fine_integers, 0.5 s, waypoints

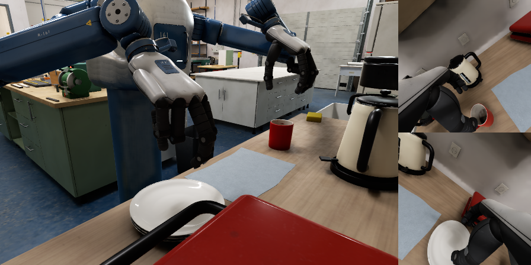R 652 -420 147, 0 0 -100, 100 0 0, 85, tips 22 11 177, 33 116 178, 9 119 178, -14 57 94, -30 55 85. L 660 60 226, 0 0 -100, -100 0 0, 83, tips 22 -13 177, 34 -116 178, 9 -119 178, -14 -57 94, -30 -56 85. Camera 989 -747 344, -62 71 -32, 75 66 0
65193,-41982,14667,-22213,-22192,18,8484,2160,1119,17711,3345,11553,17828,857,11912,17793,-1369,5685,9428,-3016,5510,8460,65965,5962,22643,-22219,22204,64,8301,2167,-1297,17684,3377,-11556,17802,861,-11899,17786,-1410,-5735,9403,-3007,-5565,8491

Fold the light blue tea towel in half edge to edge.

65299,-35792,12454,-22182,-22200,21,5799,2157,2568,17712,3344,10518,17832,853,10545,17797,-1372,5690,9400,-3020,5477,8527,65882,-1418,18498,-22217,22219,58,5862,2166,-2625,17683,3379,-10477,17800,858,-10516,17790,-1416,-5743,9406,-3007,-5501,8530
